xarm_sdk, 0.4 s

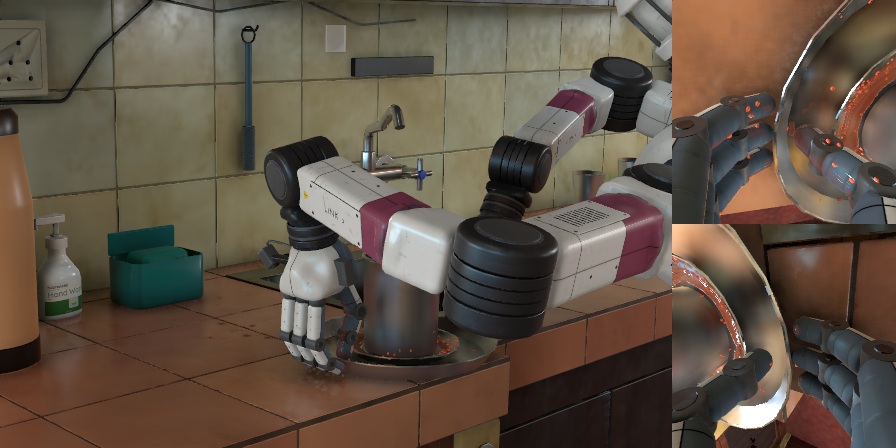R 425 266 192, 0 51 -86, 0 -86 -51, 14, tips 0 -18 144, 23 16 146, 0 14 147, -23 17 146. L 424 507 189, 0 -21 -98, 0 -98 21, 14, tips 0 17 144, 23 -15 146, 0 -16 146, -23 -15 146. Camera -530 1410 590, 71 -68 -18, -69 -73 1
right.set_servo_cartesian([425.4, 266.1, 191.7, -149.5, 0.0, -0.1])
right.set_gripper_position(97)
right.move_thumb(0.0, -17.8, 144.3)
right.move_index(23.0, 15.8, 146.4)
right.move_middle(0.0, 14.2, 146.5)
right.move_ring(-23.0, 17.2, 146.3)
left.set_servo_cartesian([424.5, 507.2, 189.3, 167.7, 0.1, 0.1])
left.set_gripper_position(97)
left.move_thumb(0.0, 16.6, 144.4)
left.move_index(23.0, -15.2, 146.4)
left.move_middle(0.0, -15.6, 146.3)
left.move_ring(-23.0, -14.6, 146.5)

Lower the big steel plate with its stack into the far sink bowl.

right.set_servo_cartesian([425.6, 267.1, 187.5, -149.5, 0.0, -0.1])
right.set_gripper_position(13)
right.move_thumb(0.0, -12.1, 144.7)
right.move_index(23.0, 8.5, 146.4)
right.move_middle(0.0, 6.5, 146.6)
right.move_ring(-23.0, 11.3, 146.4)
left.set_servo_cartesian([424.6, 507.4, 187.7, 167.7, 0.1, 0.1])
left.set_gripper_position(19)
left.move_thumb(0.0, 10.5, 144.4)
left.move_index(23.0, -7.1, 146.5)
left.move_middle(0.0, -9.2, 146.4)
left.move_ring(-23.0, -6.5, 146.5)
